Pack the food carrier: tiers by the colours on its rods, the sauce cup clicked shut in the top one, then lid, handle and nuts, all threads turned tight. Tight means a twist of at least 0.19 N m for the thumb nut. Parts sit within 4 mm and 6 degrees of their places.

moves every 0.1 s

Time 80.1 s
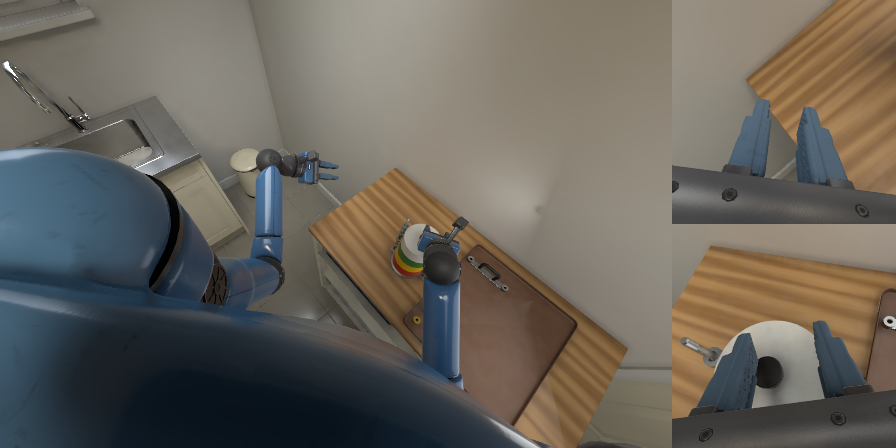C560 R581663337533562571591500458056e557653220 L502656390581550530498553415026e457648296

R548491491500508500532
R551498491500508500500
R550505491500508500500
R547514491500509500500
R545521491500509499500
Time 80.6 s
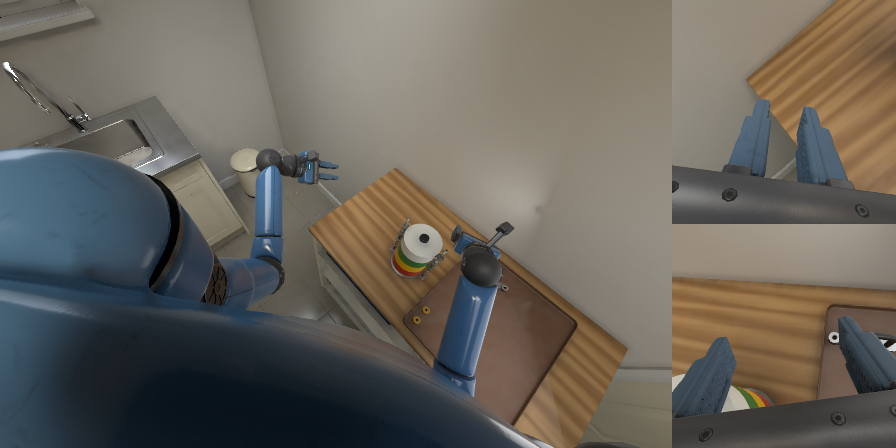C560 R608664332543563565584501445088e558653223 L502656390581550530498553415026e457648296

R542527491500508499500
R538532492500508499500
R535536493500508500500
R533539493500508500500
R531540493500508499500
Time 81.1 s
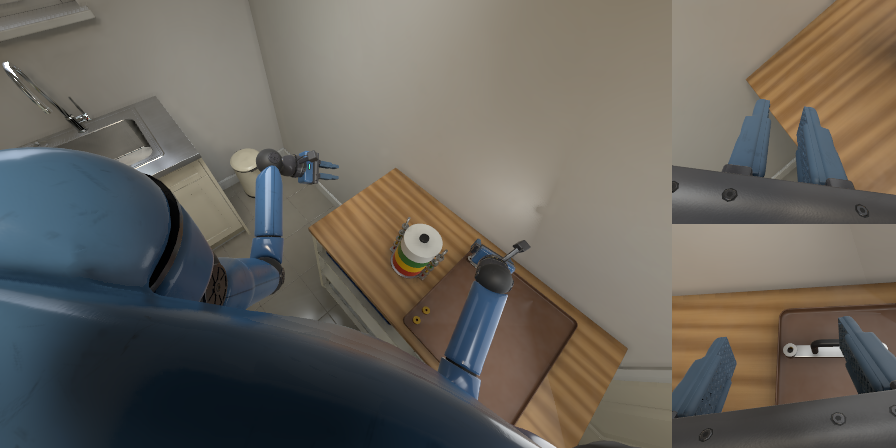C560 R629682328552562558574500433088e559653225 L502656390581550530498553415026e457648296

R529540494500507499500
R528538494500507500500
R526536494500507500500
R519527496500505500500
R511517497500503500500
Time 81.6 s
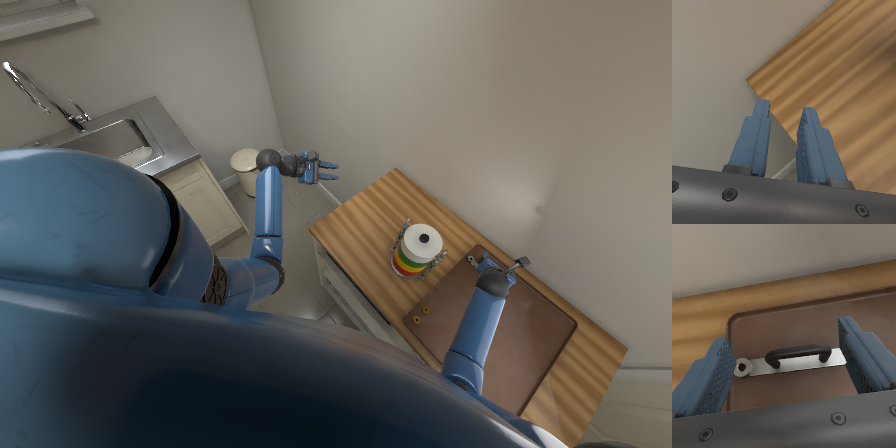C560 R644701325559562551566500424088e563653230 L502656390581550530498553415026e457648296

R505507498
hold
R499500500
hold
hold
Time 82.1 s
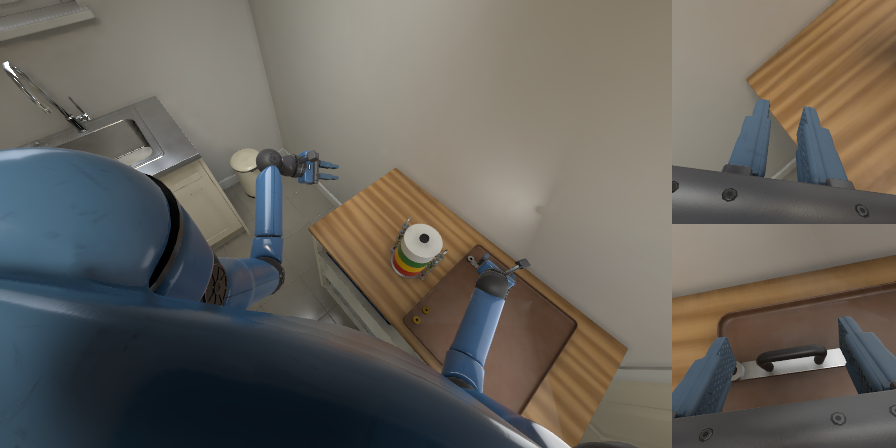C560 R645703325560562551565500424088e564653231 L502656390581550530498553415026e457648296

R501505501
R502511502
R503516502
R504519503
R504518503500500499500
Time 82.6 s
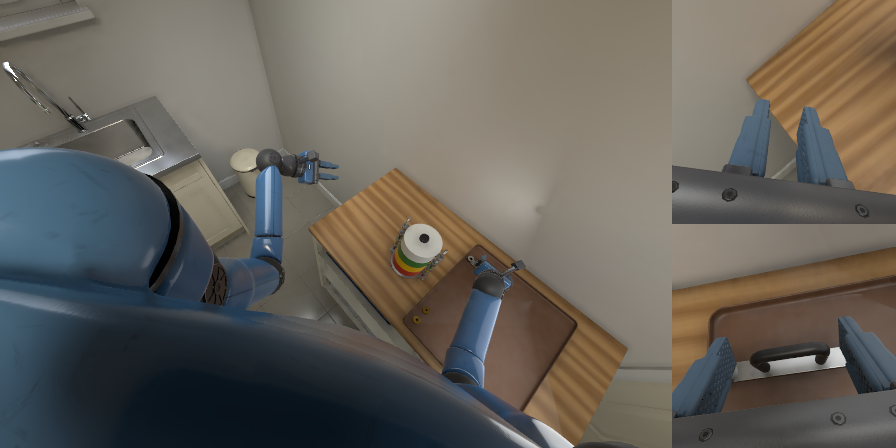C560 R646710326560562551565500424088e566652234 L502656390581550530498553415026e457648296

R503516502
R502513502
R502510502
hold
R500501500
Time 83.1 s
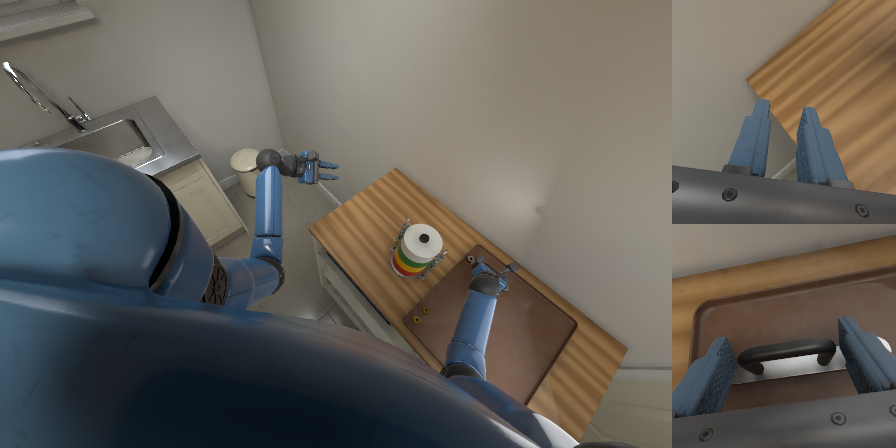C560 R648716327560562551565499424088e568651237 L502656390581550530498553415026e457648296

hold
R500500500500500500460
R500499500500500500460
R500499500500500500460
hold
R500500500500500500460
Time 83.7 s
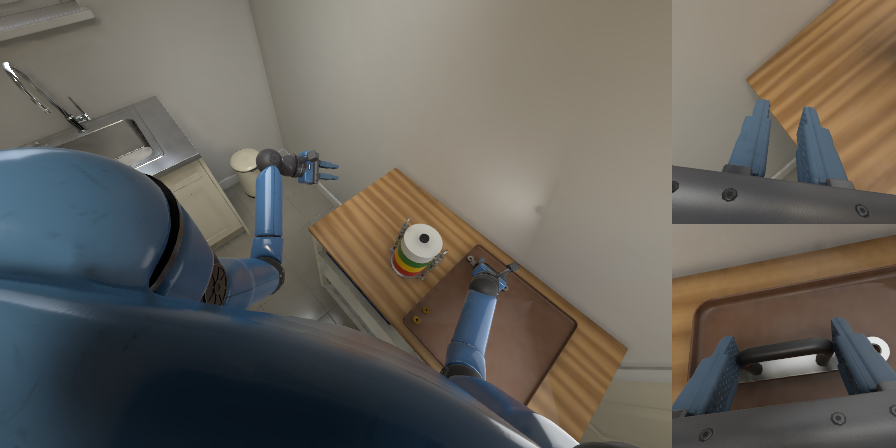C560 R648716327560562551565499424077e568651237 L502656390581550530498553415026e457648296

R500500500501500500490
R500500500501500500490
R500500499500500501490
hold
hold
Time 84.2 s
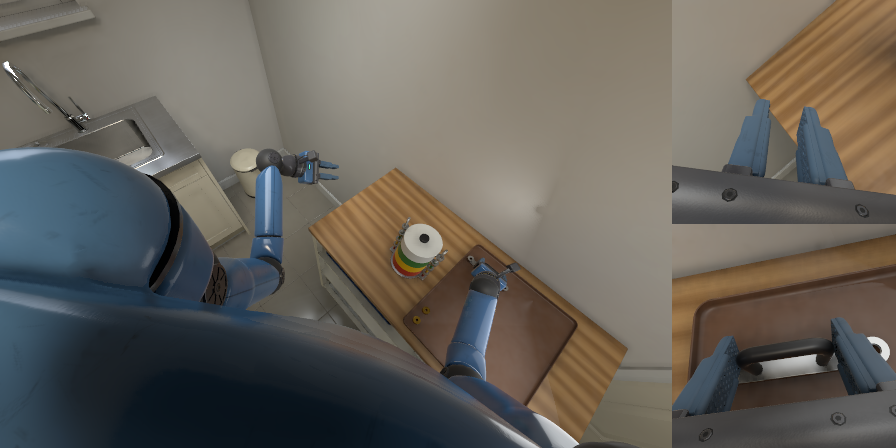C560 R648716327560562551565500424077e568651237 L502656390581550530498553415026e457648296

hold
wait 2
R499493500
R497485500
R490473501
R481465500500500499500
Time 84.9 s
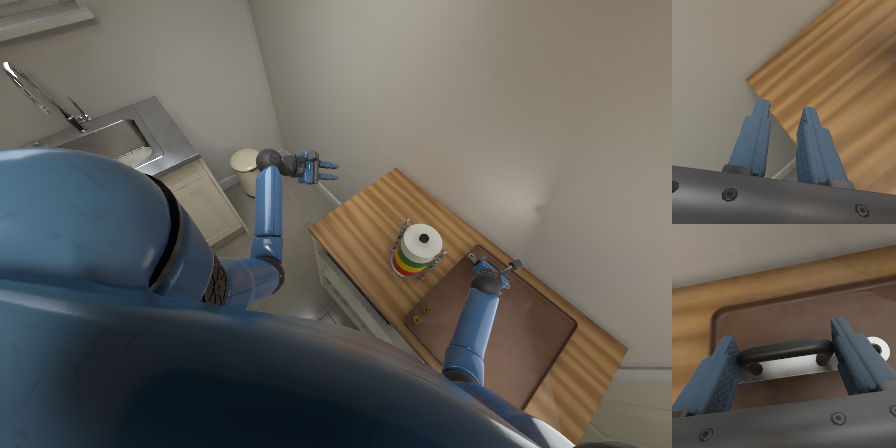C560 R644708327560562551565500424077e566652234 L502656390581550530498553415026e457648296

R474460501
R471459501
R470459501
R470460501
R470460501
